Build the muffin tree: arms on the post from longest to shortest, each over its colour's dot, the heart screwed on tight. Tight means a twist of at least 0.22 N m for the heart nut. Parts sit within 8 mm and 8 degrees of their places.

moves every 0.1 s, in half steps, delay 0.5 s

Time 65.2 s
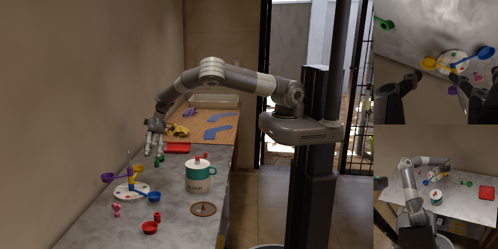C518 R447657635465593488531500405064t500455676i530625656m500542678r470619662e524550572

R513556596500468500500r500503497e507568615
R505570571501476501500
R498568542501486501500r500503497
R496556517501494501500r500505496
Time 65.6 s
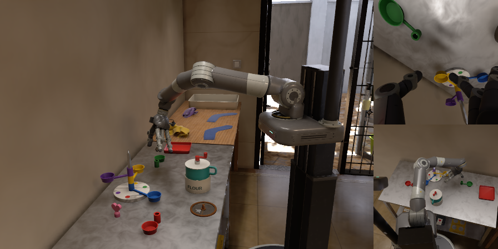C518 R452663662472593478560499420064t500455676i530624658m500542678r470619662e517559599

R494540503i500502498
R496524498501500501500
R496510498
hold
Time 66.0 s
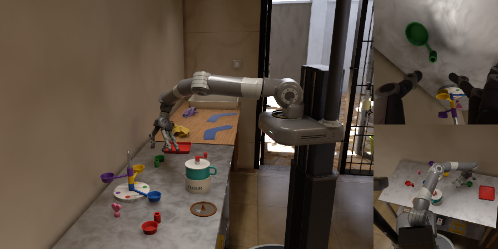C518 R455675683479594472578499438064t500455676i530623658m500542678r470621661e518574625

hold
R500500497t500501500i500502498m500499500r500501499
R496514493t500509500m500491500
R492528488500500503500t500512500m500488500
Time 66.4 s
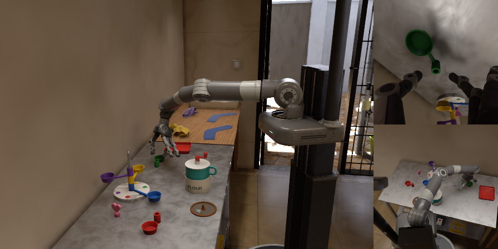C518 R454685685479593471580499441064t500455676i530623659m500542678r470623659e519582630

R489538485t500512500m500488500r500502498
R489540485t500512500m500488500
R492532488t500512500m500488500
R496518493t500512500m500488500
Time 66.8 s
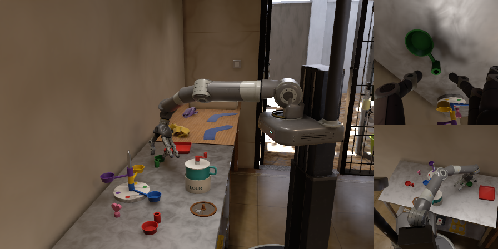C518 R454685685479593471580499440064t500455676i530623659m500542678r470623658e519582630

Rt500503500m500496499
R499502499t500509497i500500499m500486495r500499500
Rt500515494i500496503m500476489r500496503
R500500500t500519492i500493506m500471487r500493506
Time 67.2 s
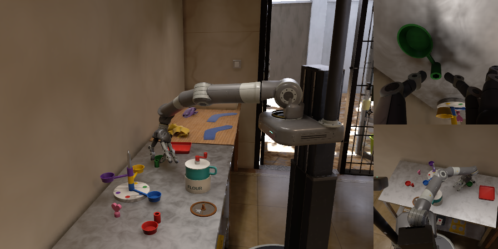C518 R452693682478593471580500441039t500467676i530622659m500530678r470622659e519587630

Rt500519492i500493505m500471487r500494505
Rt500520492i500495504m500471487r500495503
R500496500i500496503m500470486r500495503
R500478500t500520492i500494504r500497502
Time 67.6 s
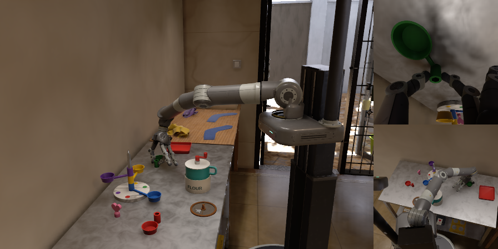C518 R451695681478593471580500440023t500475676i530621660m500521678r470621660e520589630

R500456497i500497502
R498426489500504500500r500503498
R494404478500510500500i500499501
R488396460499516499500e489424431
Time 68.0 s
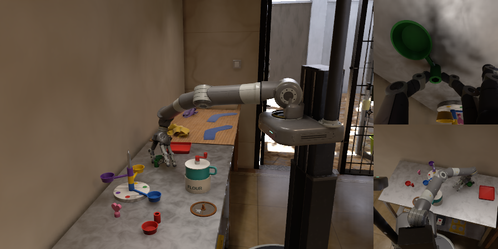C518 R451696681478593471580500440020t500477675i530612668m500520677r470612668e519589630

R485400441500524497500e492422413
R480408427500530497500i500501500
R478414415500536500500
R476422411500538500500
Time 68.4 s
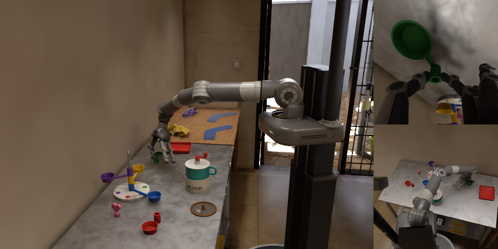C518 R451686680477593471579501439019t500477675i530608671m500520677r470605672e518581626

R472424406499540499500
R471426405499540499500
R472430404499540499500e532460395
R473434401500542497500
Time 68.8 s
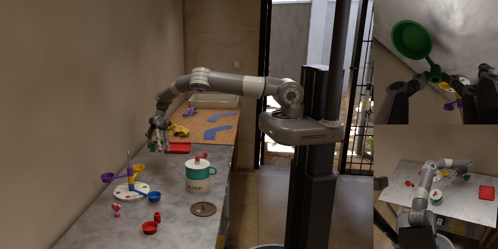C518 R447664668473593476567500426019t500477675i530607671m500520677r470605673e516563608

R470438398501542499500
R468440399500542500500
R470448398499542499500
R470470398500534500500
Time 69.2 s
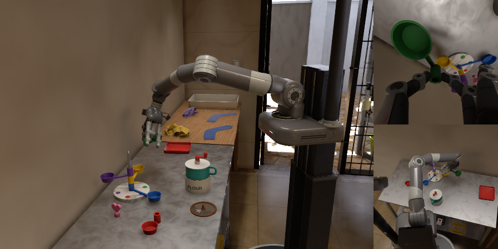C518 R441647648466593485541500409019t500477675i530607671m500520677r470605673e521549585

R470496404500526500500e522524440
R475514428500516500500
R485522454500508500500
R491518475
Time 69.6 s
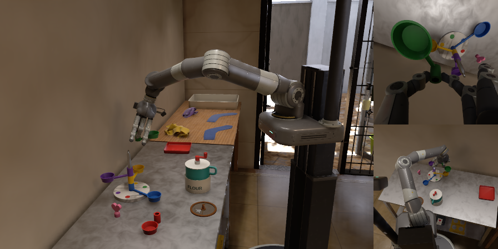C518 R435633626464593496510500400019t500477675i530607671m500520677r470605673e530542564

R496510487
hold
hold
R501500501
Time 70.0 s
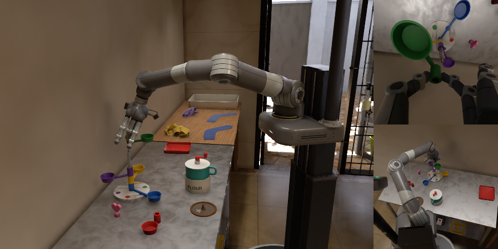C518 R429630606464593504489500401019t500477675i530607671m500520677r470605673e535546551

hold
R500500500
hold
R500504500499498499500
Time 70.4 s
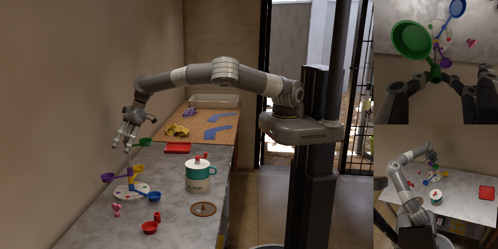C518 R427633602464593504487500401019t500477675i530607671m500520677r470605673e535548549

R500514500497496497500
R500522500497496497500
R501528501
R501528501
R500528500
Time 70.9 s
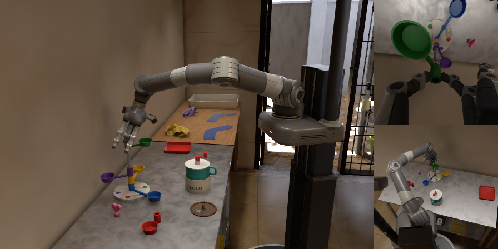C518 R428633602464593504488500401019t500477675i530607671m500520677r470605673e535548549

R500528500
R500530500
R501538499
R501554499501498501500
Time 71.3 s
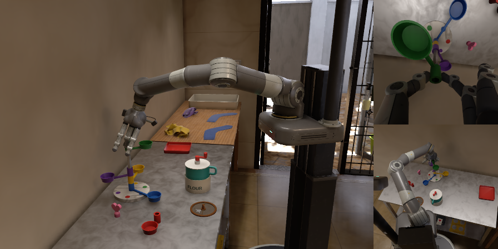C518 R428638602465594502490498401019t500477675i530607671m500520677r470605673e534549551

R500560500
R500554500503500500500e493540493
R501542499
R501526499501500501500
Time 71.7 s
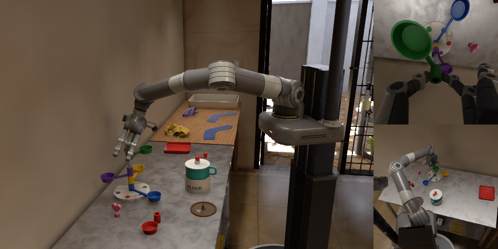C518 R428644602465594502490498401019t500477675i530607671m500520677r470605673e533552551

R501512501
hold
hold
hold
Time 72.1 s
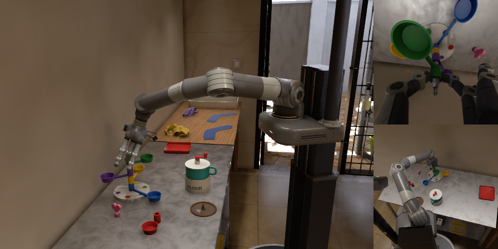C518 R428656602465594503490499400019t500477675i530607671m500520677r470605673e531560550

hold
hold
hold
hold
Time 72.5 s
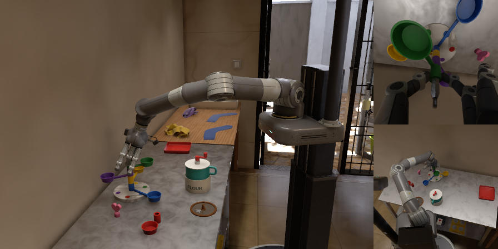C518 R428660602464593503490500400019t500477675i530607671m500520677r470605673e531562550

R501500501t500510497m500485495r500502499
R501502501t500499500i500501500m500499500r500501500
Rt500498500m500501500
Rt500497500m500502500
Rt500497500i500501500m500503500
Rt500494500i500505497m500506500r500506496
Rt500495500i500511492m500507500r500512491
Ri500511492m500505500r500510493
Ri500510491m500502500r500514489
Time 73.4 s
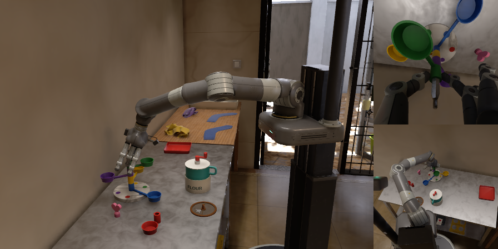C518 R428660602464593503490500400024t500475675i530607671m500522678r470605672e531562550

R507490499t500491500i500509493m500508500r500512490
R521476497t500486500i500505496m500513500r500509493
R543460491500498500500i500508493
R562446482500494500500i500505496m500508500r500505496
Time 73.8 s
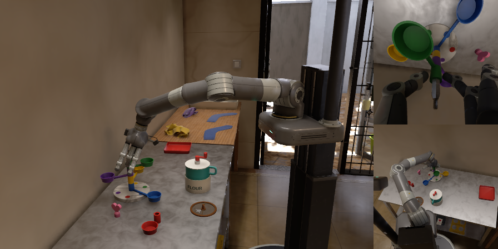C518 R428660602464593503490500400035t500470675i530613666m500528678r470609670e531562550

R568452468500488500500i500503497r500505496
R565468455501482499500r500505496
R558494439501474499500e546474461
R554518422500466497500e542488463
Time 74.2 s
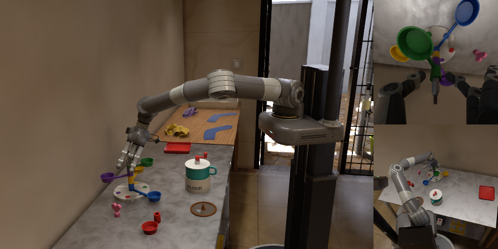C518 R431657602464593503491500400052t500461676i530620661m500537678r470617663e532560548

R553536412500462497500e539494465
R552542408500460500500e536502465
R550546409500458500500e534508466
R551552411499458499500e530510470
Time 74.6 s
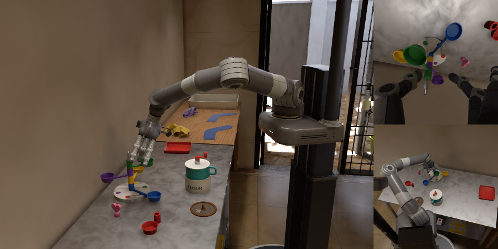C518 R445648594463593499502500400063t500456675i530624658m500542678r470623659e543548540

R550558415499462499500e526520472
R544564417500466500500e524528470
R532572425500474500500e514540474
R516578437499482499500e505546479
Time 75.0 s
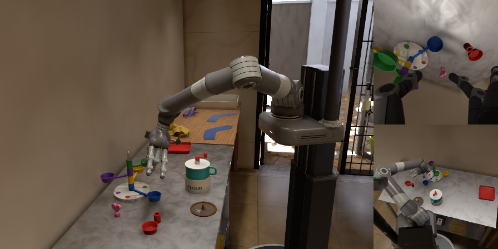C518 R457656574465593489531501405063t500456675i530624657m500542678r470625657e552546531

R505570455499490499500e493548490
R499554472499496501500
R497534484499498501500
R496518493
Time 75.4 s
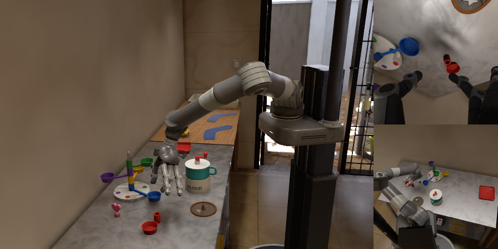C518 R467669555470593480557501418063t500456675i530624657m500542678r470625657e558551525

R497508497
hold
hold
R500502500t500500501m500499500
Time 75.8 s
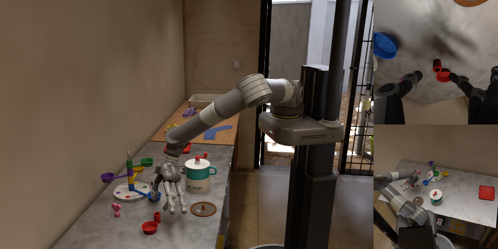C518 R469684546472593478562500422063t500456675i530624657m500542678r470625657e558561521

R497514497t500509500m500491500
R493530493500502500500t500512500m500488500
R489538491t500512500m500488500
R488538489t500512500m500488500
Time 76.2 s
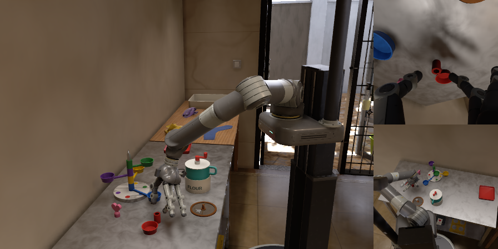C518 R468685545472593478562500422063t500456675i530624657m500542678r470625657e557563521

R493530493t500512500m500488500
R496518496t500512500m500488500e499518499
Rt500502499m500497499e499512499
R499502499t500509497i500496504m500487495r500496503
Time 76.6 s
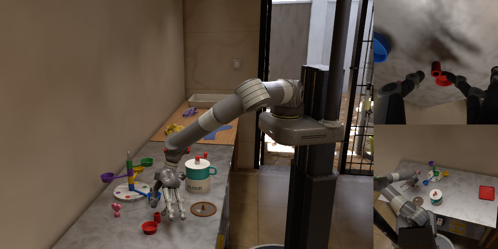C518 R467690544472593478562500421048t500463676i530624657m500534678r470625657e556565521

Rt500515494i500493506m500476489r500493506
Rt500521492i500493506m500469486r500493506
Ri500492506r500492506
Rt500520492i500492506r500492506
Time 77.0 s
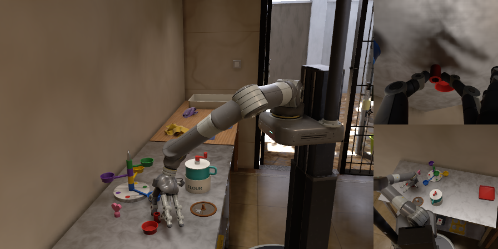C518 R466696542472593478561500421023t500475676i530624657m500522678r470625657e555570522

R500494503i500492506r500492506
R500476503i500492505r500492505
R498452504i500492505r500492505
R494422508500498500500i500493504r500492505e507450505
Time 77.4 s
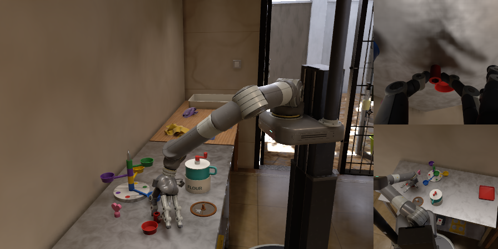C518 R465696542472593478562500421020t500476675i530618663m500519677r470618662e555571522

R489400518i500492504r500492505e508438509
R477390537500496500500e496432522
R467392554499492499500i500494503e480440534
R458402567499490499500i500494503
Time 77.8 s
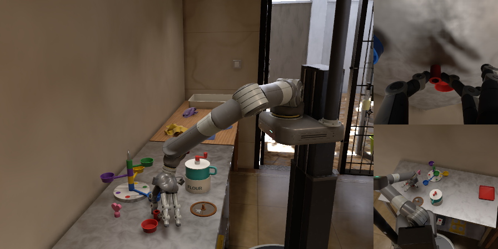C518 R465692543471593478562500421019t500477675i530608669m500520677r470609669e555569522

R452410575500490500500
R449414581500488500500
R449416584500488500500
R449420584500488500500e454476566
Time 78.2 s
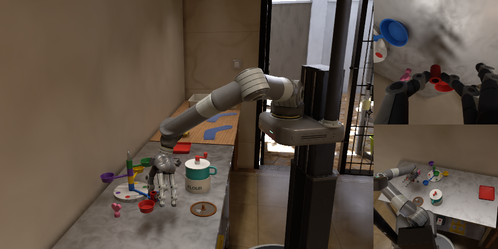C518 R462670548472593477564500423019t500477675i530600674m500520677r470600674e556556524

R447424585500488500500e452484570
R446428586500488500500e452486578
R444434591500488500500e450490585
R446458589500490500500e449504587
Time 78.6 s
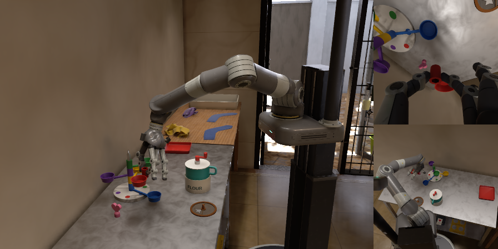C518 R451650565474593474570500429019t500477675i530595676m500520677r470599675e548546535

R449484584500492500500e450520582
R460508566
R471520545
R483518523500500503500
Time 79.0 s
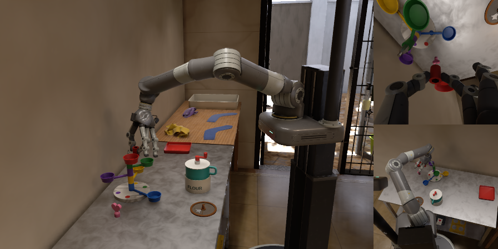C518 R439633584477593472577500436019t500477675i530595676m500520677r470599675e537541551

R491512511
hold
R500502500
hold
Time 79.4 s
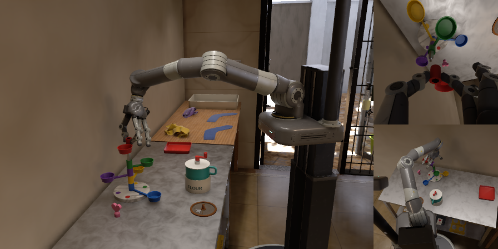C518 R429631601479594471580499440019t500477675i530595676m500520677r470599675e527545569

hold
hold
hold
R500510500496500501500
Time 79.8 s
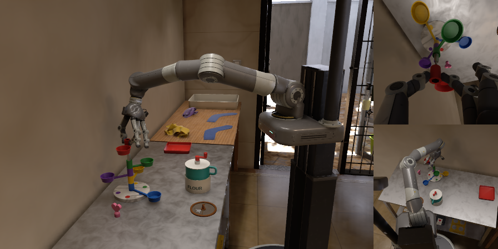C518 R428634603478593471580500440019t500477675i530595676m500520677r470599675e525547573

R500524500494498503500
R501530501
R501530501499500501500
R500530500
R500532500
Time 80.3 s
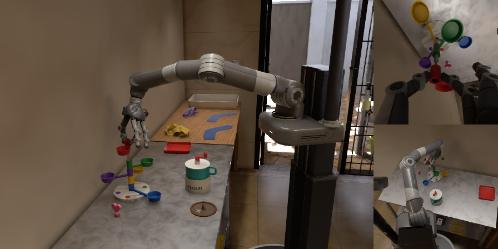C518 R428634603478593471580500440019t500477675i530595676m500520677r470599675e525547572

R500536500
R500538500501500499500
R500530500
R500520500
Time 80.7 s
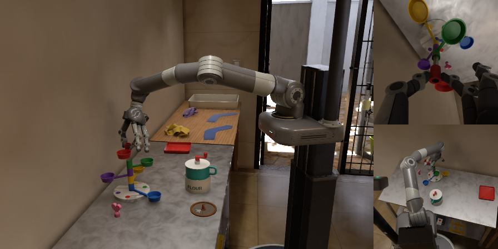C518 R428640603477592469580500441019t500477675i530595676m500520677r470599675e523550573

R500508500
hold
hold
R500502500t500510497m500484495
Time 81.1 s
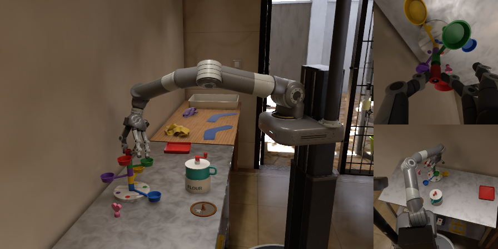C518 R428647603478592469580499440019t500477675i530595676m500520677r470599675e522554573

Rt500501500m500499500
R500502500t500498500m500501500
Rt500497500m500502500
R499502499t500496499m500503499
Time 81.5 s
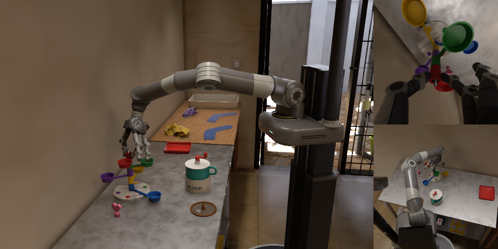C518 R428650603478592469580499440019t500477675i530595676m500520677r470599675e522555573

Rt500494500i500508496m500506500r500507496
Ri500517491m500507500r500514491
Ri500517490m500505501r500519487
R505492506t500492501i500516489m500509501r500517487
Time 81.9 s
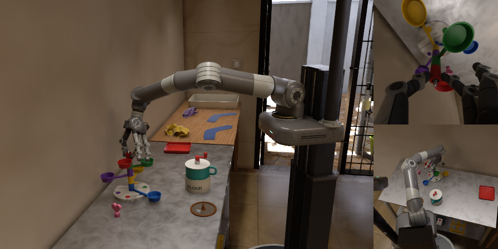C518 R428650603478592469580499440023t500476675i530595676m500522678r470599675e522556573

R515478516t500491501i500513490m500509501r500512490
R530460524500504500500i500512491m500508500r500508494
R547446525500510500500t500495500e523456474
R556450506500518500500i500504496e534452454
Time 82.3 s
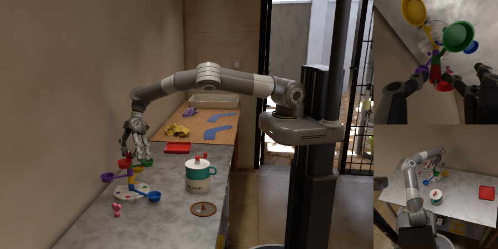C518 R428651603478592469580499440033t500471675i530602673m500527677r470605672e522556573

R559470476500526500500
R560496444500536500500i500501499
R555516415500548500500i500505496
R542530400500556500500i500505496r500500499
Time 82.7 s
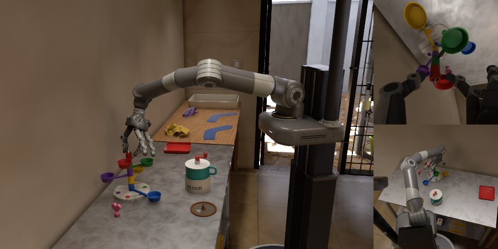C518 R431646606477592469580500439049t500463676i530620661m500536678r470622659e523551573

R524538398500558500500e574518393
R499542406500560500500r500501499e562540407
R478546412501560501500
R463548420501556501500e528554448
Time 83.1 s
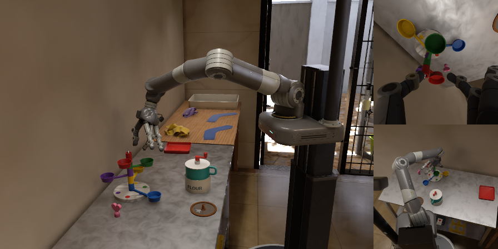C518 R444639602470592474566500425054t500461676i530621661m500537678r470624657e533541558

R451544431500548503500e507556469
R444542443500542503500
R435546451501538501500
R424548458501536501500
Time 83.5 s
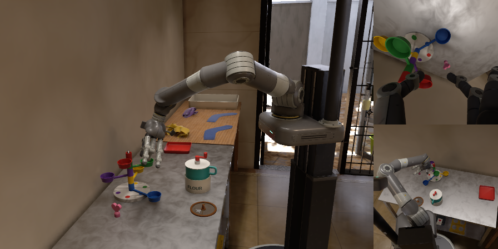C518 R449647581461592489526499404054t500460676i530624658m500538678r470624657e549544535

R426558462500532503500
R437572466499526501500
R455574471499518501500
R474564480
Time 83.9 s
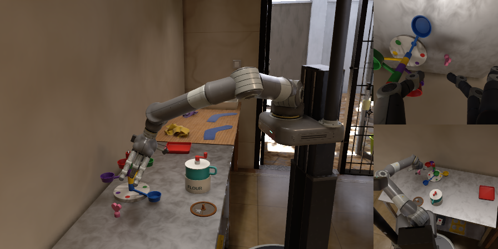C518 R439657566459591505488500401054t500460676i530624658m500538678r470625657e552557527

R491546490499502501500
R497526497
R499512499
hold
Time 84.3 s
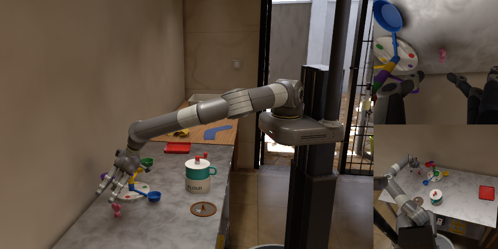C518 R423670557462591516463501407054t500460676i530624658m500538678r470625657e543577531

hold
hold
R500516503500504500500t500507500i500501499m500493500
R500532503501508501500t500512500m500488500
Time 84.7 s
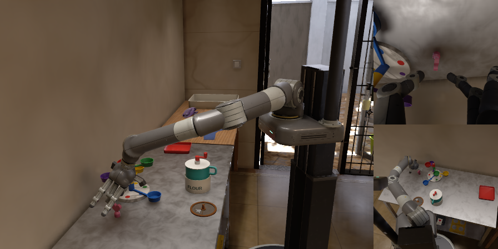C518 R420680554462591518459501409054t500460676i530624658m500538678r470625657e540586535

R499542501500508503500m500488500
R500542500499506501500t500512500m500488500
R500530500t500512500m500488500
R500520500t500512500m500488500
